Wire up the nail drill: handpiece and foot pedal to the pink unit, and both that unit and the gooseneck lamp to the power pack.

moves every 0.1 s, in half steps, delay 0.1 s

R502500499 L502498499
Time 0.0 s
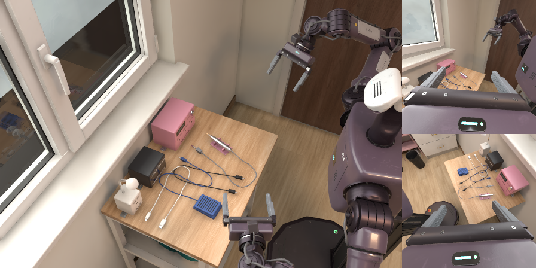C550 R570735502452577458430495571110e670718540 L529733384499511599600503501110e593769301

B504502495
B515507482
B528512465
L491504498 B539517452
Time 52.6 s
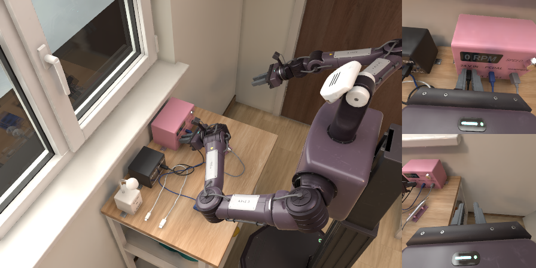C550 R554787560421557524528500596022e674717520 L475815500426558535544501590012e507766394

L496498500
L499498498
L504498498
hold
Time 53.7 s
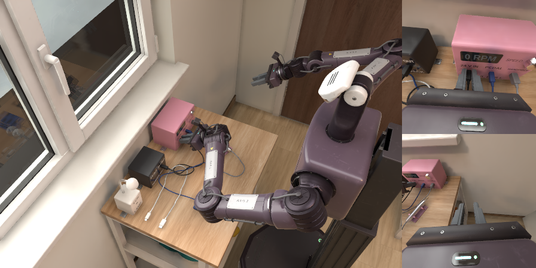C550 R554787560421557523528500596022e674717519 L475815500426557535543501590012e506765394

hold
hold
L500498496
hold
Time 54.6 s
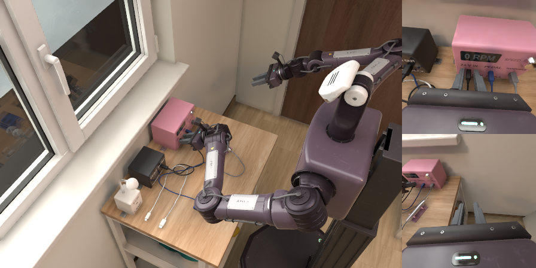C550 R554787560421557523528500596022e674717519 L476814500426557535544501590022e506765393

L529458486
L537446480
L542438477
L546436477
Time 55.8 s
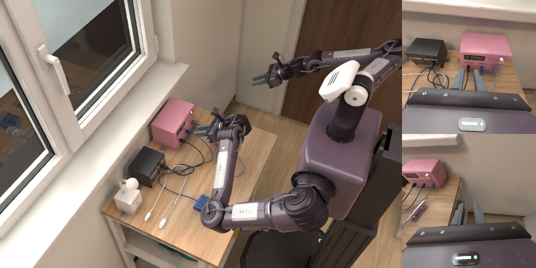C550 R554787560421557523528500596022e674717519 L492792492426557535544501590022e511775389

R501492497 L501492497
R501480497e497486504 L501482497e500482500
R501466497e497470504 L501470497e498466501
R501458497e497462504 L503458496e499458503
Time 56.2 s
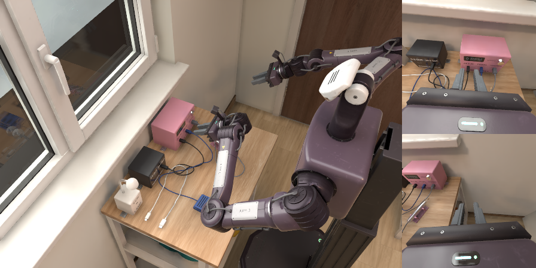C550 R554784560421557523528500596022e674715519 L492789492426557535544501590022e511774389

R501450497e498460501 L501450497e502460504
R501448497e500460500 L501448497e503462505
R501454497e499460503 L501454497e502462504
R501458497e497462504 L501458497e499460503
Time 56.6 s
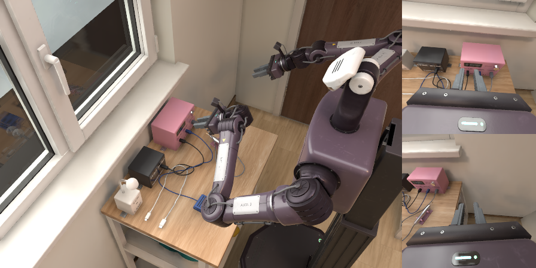C550 R554774560421557524528500596022e674706519 L492779492426557535544501590022e512765389

R501458497e497462504 L501460497e499458503
R501458497e497462504 L501458497e499458503
R501460497e497460504 L501460497e499458503
R501460497e497462504 L501460497e499458503
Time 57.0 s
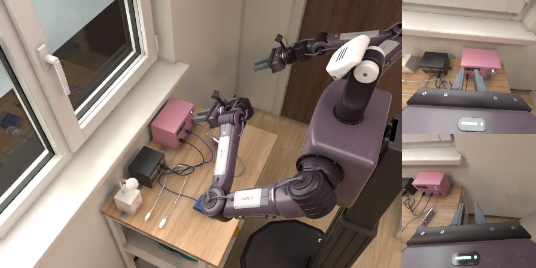C550 R554765560421557524528500596022e674697519 L492770492426557535544501590022e512756389

R501458497e497462504 L501460497e499458503
R501456497e497460504 L501458497e499460503
R503458496e497462504 L501458497e499460503
R503462496e497462504 L503460496e499460503
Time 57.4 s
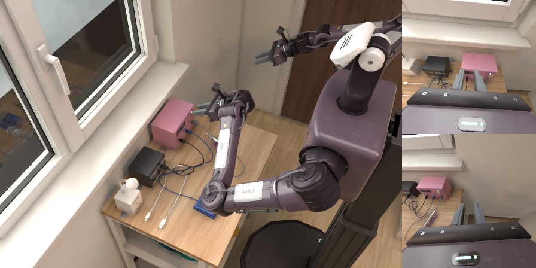C550 R554756560421557524528500596022e674688519 L492761493426557535544501590022e512747389

R501460497e497462504 L503460496e499458503
R501460497e496462505 L501460497e499458503
R501464497e497462506 L501464497e498456501
R501474497e495468507 L500476496e496458500
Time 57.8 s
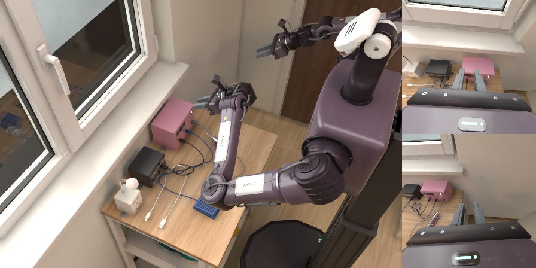C550 R554747560421557523528500596022e674679519 L492752493426557535544501590022e512738389

R501486497e495484507 L500488496e496476502
Le499494503
hold
hold
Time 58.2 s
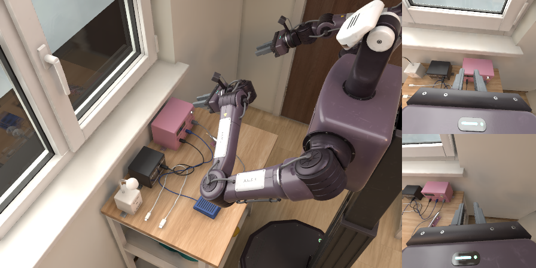C550 R554745560421557523528500596022e674675519 L492750492426557535544501590022e511733388

hold
L491494491500494500516
R501496497 L475494484500488500500
L457498471500480500500
L442504457501472497500
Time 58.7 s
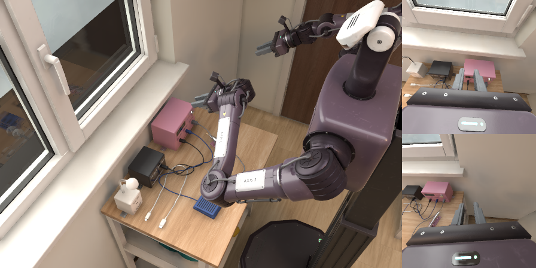C550 R554745560421557524528500596022e674675519 L490750491424557532540501592022e511733389

L438516445501466497500
L442528436499466498500
L451534431499466498500
L456540428501464497500
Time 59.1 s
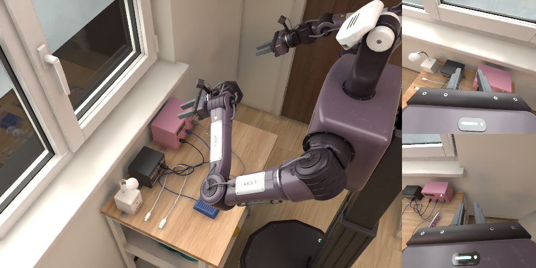C550 R554745560421557523528500596022e674675519 L477753480420559513517501599038e511734385

L461544430502464499500
L466548430500464500500
L472550429499464498500
L475552429501466497500
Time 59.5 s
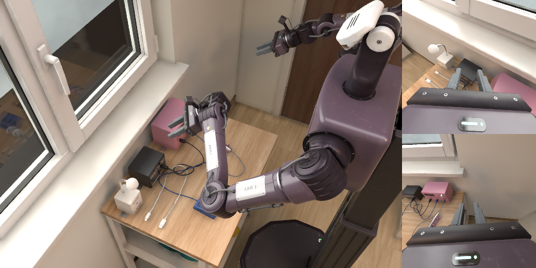C550 R554745560421557523528500596022e674675519 L467764465420560491489500599038e511736380

L479556429502466499500
L484558429502464499500
L486558430501464497500
L488558433501466497500
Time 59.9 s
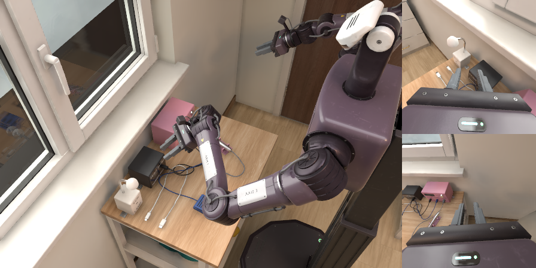C550 R554745560421557523528500596022e674675519 L462777449426561470463500593038e513738376

L494562435502466499500
L496562436502466499500
L499564436501464497500
L502564437501464497500
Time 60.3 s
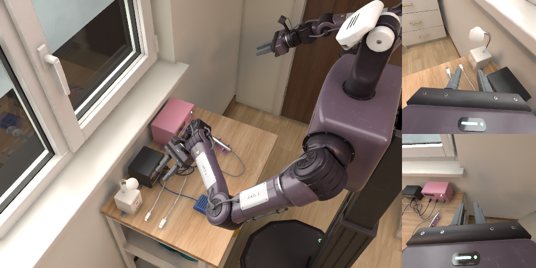C550 R554745560421557523528500596022e674675519 L460790435438562453439500580038e516742374

L506566437502466499500
L507568439503466501500
L510566444502466499500
L511560453502470499500
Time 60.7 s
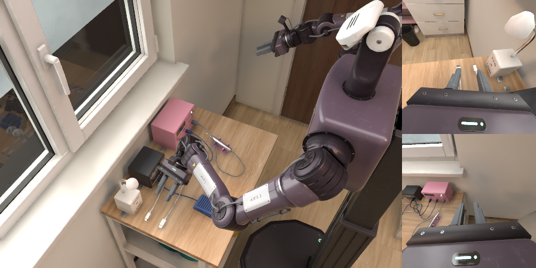C550 R554745560421557523528500596022e674675519 L461806422454563438420500560038e520745375

L508546466502478499500
L506530478502486499500
L505514488
L502502495500498500500
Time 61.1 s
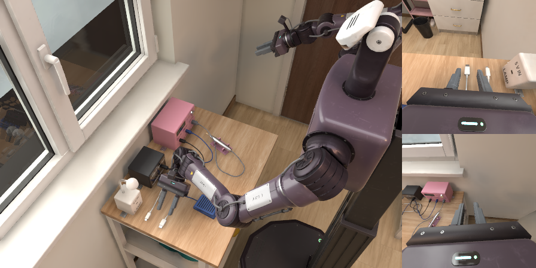C550 R554745560421557523528500596022e674675519 L463816414466564431410500544038e522747378

L501498497
hold
hold
L499506494503500501490
L497514486
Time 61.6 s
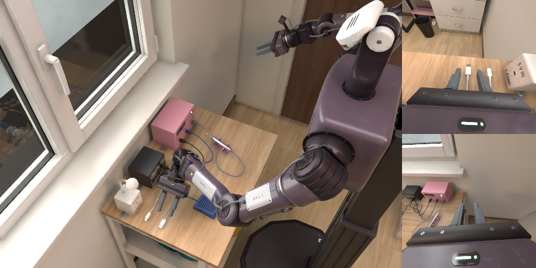C550 R554745560421557523528500596022e674675519 L463817414467564431410500544038e523747378

L496524480500500500500
L495530478
L494526481
L494520485
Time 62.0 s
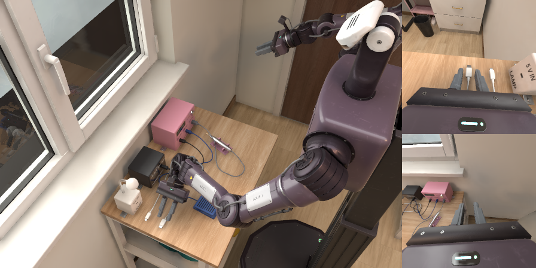C550 R554745560421557524528500596022e674675519 L462822410467564431410500543028e523747378

L497514490
L499508494
hold
hold
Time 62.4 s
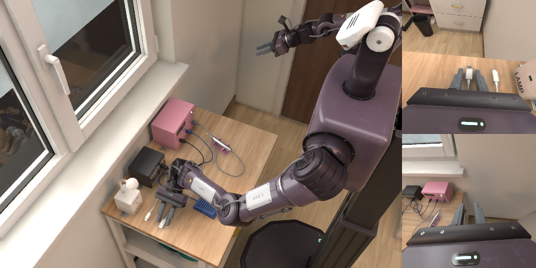C550 R554745560421557523528500596022e674675519 L461826408467564431410500544028e523747379

L501498497500500500472
hold
hold
hold
hold
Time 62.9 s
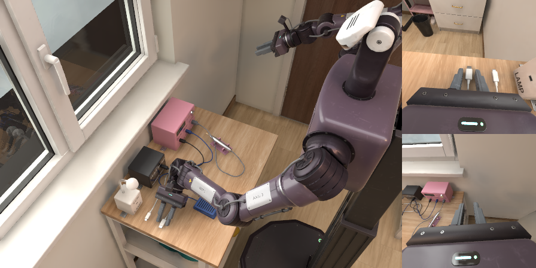C550 R554745560421557523528500596022e674675519 L461826408467564431410500544025e523747379

hold
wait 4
L501492497
L501482497
L500472500500506500500
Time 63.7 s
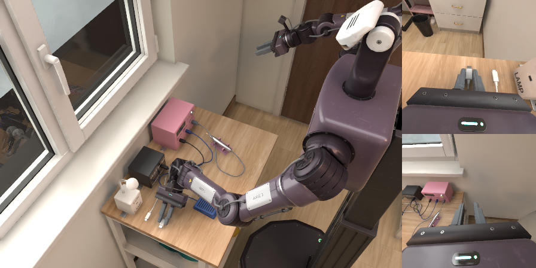C550 R554745560421557523528500596022e674675519 L460825408467564431410500544016e523747379

L501464502500516500500
L499464507500524500500
L498466513500532500500
L500470521500536500500
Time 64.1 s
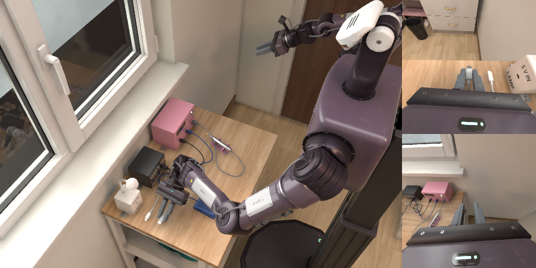C550 R554745560421557523528500596022e674675519 L460818409459565436415500553016e522747371

L502476524500536500500
L500480530500536500500
L501482534500538500500
L503486535500538500500
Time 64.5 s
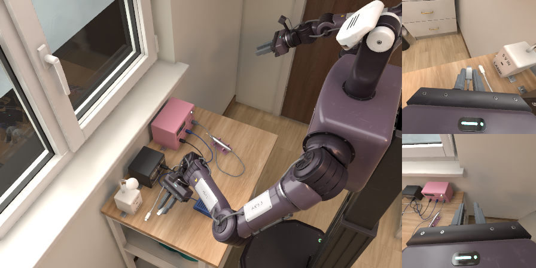C550 R554745560421557523528500596022e674675519 L460813415443564449434500575016e519744363

L503488535501536502500
L503492535502536499500
L502494537502538499500
L503496539500538500500e477474495
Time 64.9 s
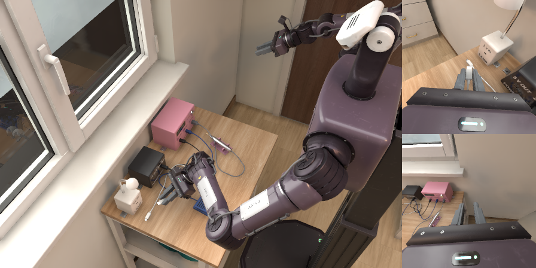C550 R554745560421557523528500596022e674675519 L461810424431564468458500591016e514739360

L502498540500536500500e477472496
L502502540500536500500
L501502538500538500500
L502504537502538499500
